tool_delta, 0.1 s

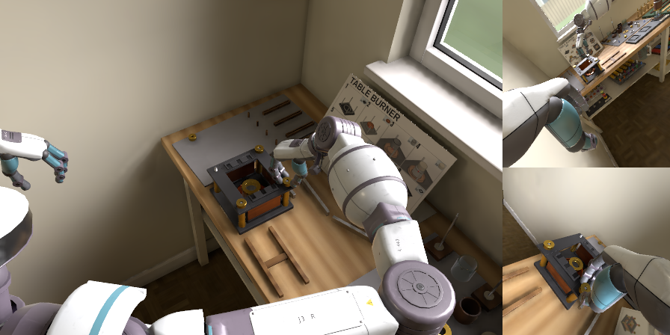R 102 968 814, 1 100 -1, -80 1 60, 16, tips 20 40 152, 34 78 154, 8 75 153. L -520 845 712, 1 100 1, -93 1 -36, 58, tips 21 -19 153, 30 -97 154, 6 -97 155. Base. Camera 1100, 0 75 66, 100 0 0

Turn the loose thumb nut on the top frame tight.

R501500499498500540485t505528489i498484495m500489495 L500500500500500500499t500500500i501500500m500500499
